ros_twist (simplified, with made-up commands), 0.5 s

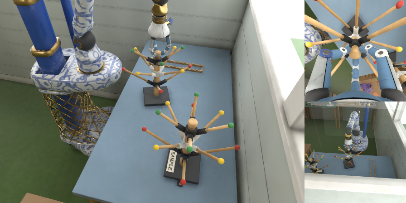R 454 -136 289, -1 0 -100, 47 -88 0, 25, tips 0 -20 144, 17 8 145, -18 12 144. Base. Camera 487 -980 819, -5 70 -71, 100 8 1

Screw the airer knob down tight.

twist: {linear: {x: -0.001, y: 0.000, z: -0.007}, angular: {x: -0.01, y: -0.01, z: -0.83}}
gripper: {position: 0.010}
thumb: {thumb_x: 0.000, thumb_y: 0.000, thumb_z: 0.000}
index: {index_x: -0.003, index_y: 0.006, index_z: 0.002}
middle: {middle_x: -0.002, middle_y: -0.002, middle_z: 0.001}
cmd_vel: {linear: {x: 0.000, y: 0.000}, angular: {z: 0.000}}
